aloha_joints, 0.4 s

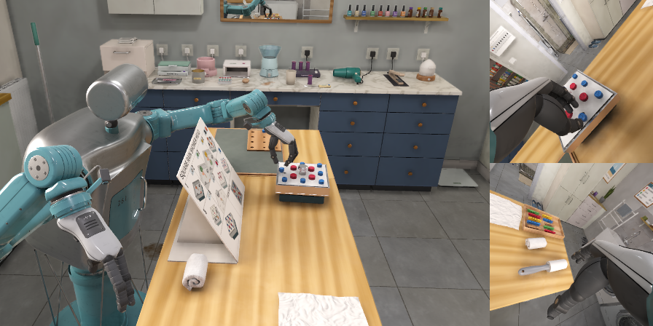R joints 145 84 -82 95 -106 105 -148, 465 -553 1072, 0 0 -100, 87 -50 0, 96, tips 15 -12 123, 21 106 124, 4 106 125. L joints 104 52 -64 103 65 -89 46, 620 265 948, 0 0 -100, -100 -1 0, 22, tips 15 -28 124, 24 -66 125, 6 -65 125. Torso joints 135. Base. Camera 836 -1047 1588, -23 87 -44, 97 26 1
[1.821, 0.902, -1.113, 1.800, 1.138, -1.550, 0.810, 0.23, 0.015, -0.028, 0.124, 0.024, -0.066, 0.125, 0.006, -0.065, 0.125, 2.525, 1.471, -1.425, 1.662, -1.856, 1.833, -2.588, 1.00, 0.015, -0.012, 0.123, 0.021, 0.106, 0.124, 0.004, 0.106, 0.125, 0.135, 0.000, 0.000, 0.000]

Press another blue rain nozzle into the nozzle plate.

[1.809, 0.904, -1.115, 1.808, 1.130, -1.542, 0.817, 0.23, 0.015, -0.029, 0.124, 0.024, -0.065, 0.125, 0.006, -0.065, 0.125, 2.525, 1.470, -1.425, 1.662, -1.856, 1.833, -2.588, 1.00, 0.015, -0.012, 0.123, 0.021, 0.106, 0.124, 0.004, 0.106, 0.125, 0.135, 0.000, 0.000, 0.000]
